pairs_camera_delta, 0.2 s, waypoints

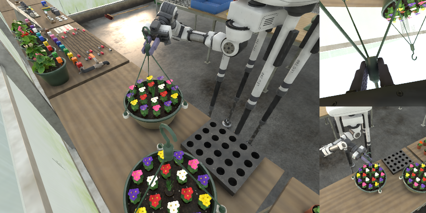R -46 -217 656, -37 87 -33, 91 27 -32, 21. Base. Camera 1557, -5 -68 -73

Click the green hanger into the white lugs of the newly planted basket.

position x=+0 y=+0 z=+0 grip=+14 | base forward=+0 left=+0 turn_left=+0.0
